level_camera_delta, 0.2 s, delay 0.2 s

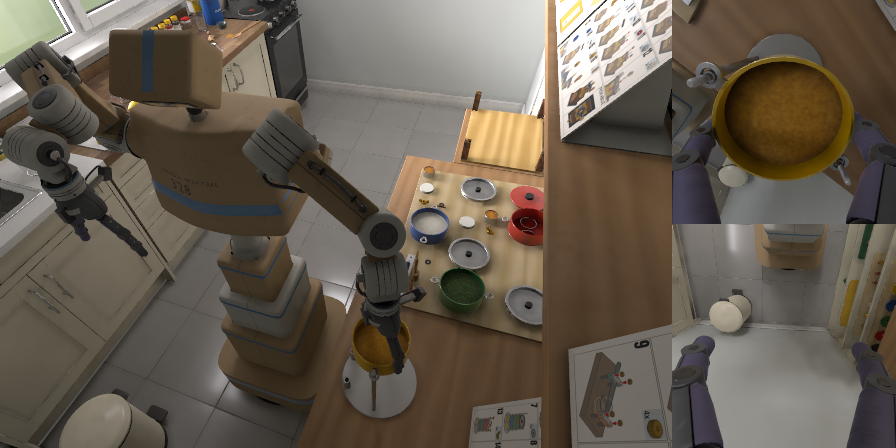R -499 566 490, 0 100 0, 95 0 -32, 126, tips 0 -74 146, 0 74 147. L 41 738 344, 0 100 0, 43 0 -90, 113, tips 0 65 147, 0 -65 148. Base. Camera 957, -5 74 67, 100 7 0

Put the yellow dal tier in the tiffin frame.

R500500500500500500500 L500540499500500500485t500473502i500542501 B500500500
